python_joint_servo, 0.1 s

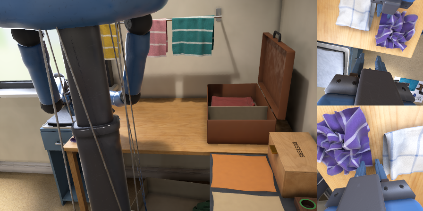R joints -35 13 73 3 -82 -36, 434 45 781, 1 7 -100, 94 -33 -2, 30. L joints 4 12 90 13 -104 -110, 510 194 881, -1 -22 -98, -94 33 -6, 35. Torso joints 749. Base. Camera -1080 -116 1516, 92 -12 -38, -16 -98 -8
right.servo_j([-0.607, 0.220, 1.268, 0.056, -1.438, -0.635])
right.gripper.move(0.030)
left.servo_j([0.063, 0.217, 1.572, 0.228, -1.806, -1.924])
left.gripper.move(0.035)
torso.move(0.749)
base.move(0.000, 0.000, 0.000)

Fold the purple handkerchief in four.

right.servo_j([-0.612, 0.224, 1.259, 0.056, -1.432, -0.630])
